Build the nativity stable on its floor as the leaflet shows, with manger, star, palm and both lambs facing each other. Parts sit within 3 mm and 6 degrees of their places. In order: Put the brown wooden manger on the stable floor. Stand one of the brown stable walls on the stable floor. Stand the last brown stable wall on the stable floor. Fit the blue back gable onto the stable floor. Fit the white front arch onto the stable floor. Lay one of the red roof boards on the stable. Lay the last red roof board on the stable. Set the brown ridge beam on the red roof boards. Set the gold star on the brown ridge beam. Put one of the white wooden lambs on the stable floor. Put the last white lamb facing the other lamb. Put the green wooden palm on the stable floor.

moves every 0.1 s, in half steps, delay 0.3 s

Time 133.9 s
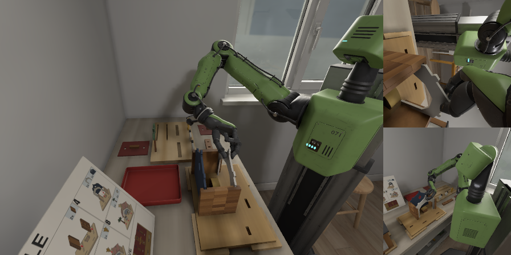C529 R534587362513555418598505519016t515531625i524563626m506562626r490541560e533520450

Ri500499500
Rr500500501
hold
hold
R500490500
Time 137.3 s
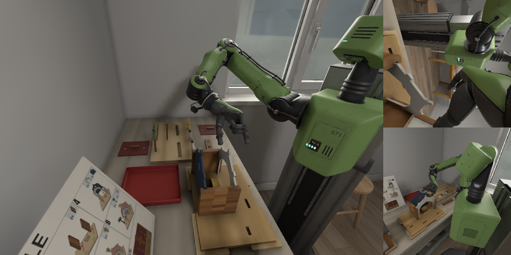C529 R539570363511555417598506517047t515502625i515585625m506544575r490540566e540518457

R405502503504532488500t500511500i500495500
R397516506506534487500t500510500i500497500
R397518512506534487500t500501500
R398520521506534489500t501502499i501493499m500500498r500500499
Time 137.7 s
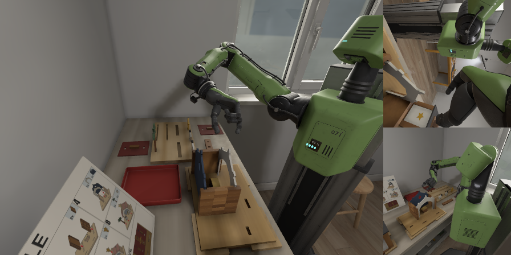C529 R526565364499555417600499498028t515515625i515572625m506544574r490540566e540523460

R400524525508534491500t500503500i500499500m499500500r500500501
R404528530509534489500t500503500i500498500m499500500r499500500
R407530535509534489500t500506499i500496499m500500498r500500498
R409530542509534489500t500501500i499500500m500500501r500500499
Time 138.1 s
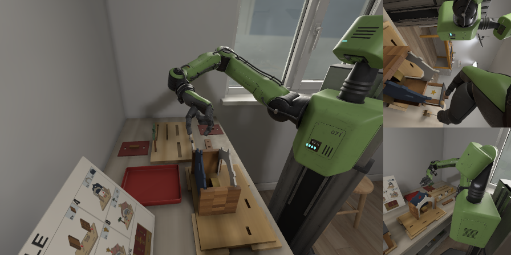C529 R503570369484560422596490473021t515520624i516568625m506543573r490540566e536527459

R413532547509534489500t500501500i500503500r500500501
R416534553508534491500m500500502
R419534555509534492500i500502500r500500501
R424536562510534490500
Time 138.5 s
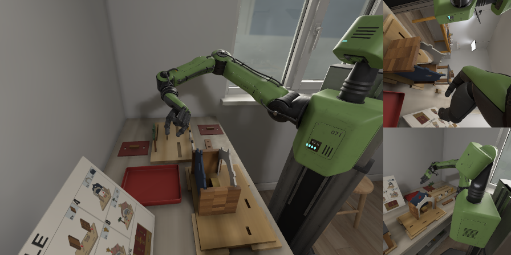C529 R483577378471567431585484449018t515523624i515569625m506543574r490540565e533531458

R429536566510534490500
R432536571510532490500
R437534575512532492500
R441534579512532492500
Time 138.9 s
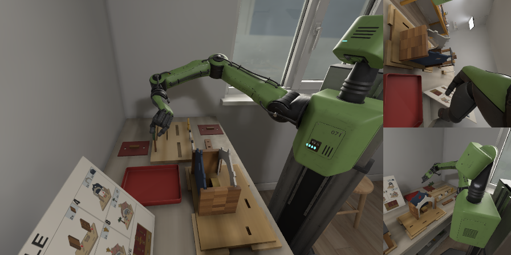C529 R466585392461573444568482429019t515523624i515570625m506543575r490540566e531535458

R446534582511534493500
R451532586511534493500
R457530591511534493500
R463528593511532493500
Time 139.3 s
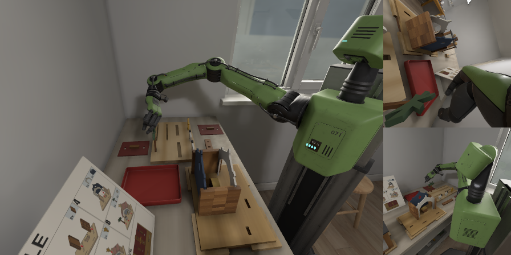C529 R453593410454580460548484414019t515523624i515570625m506543575r490540566e529539457

R466526596512532494500
R470522597514532496500
R475520598514532496500
R482524591513530497500
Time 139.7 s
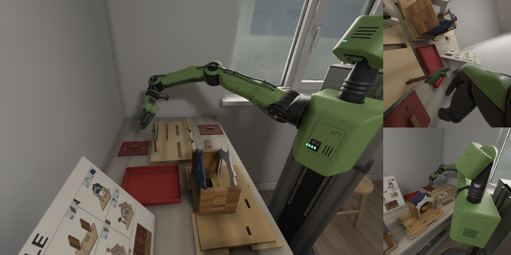C529 R445599431451584478525489404019t515523624i515570625m506543575r490540566e528543457

R488530578511526499500
R493538546506516502500
R497540516503508505500
R499526502
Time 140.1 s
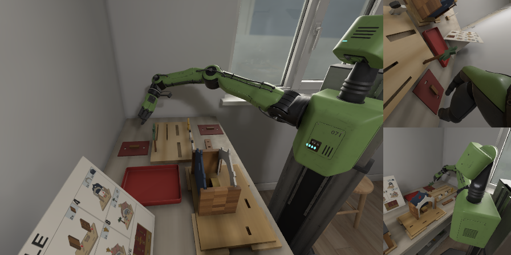C529 R441605451450587496503497400019t515523624i515570625m506543575r490540566e528548458

hold
R501500498
hold
hold
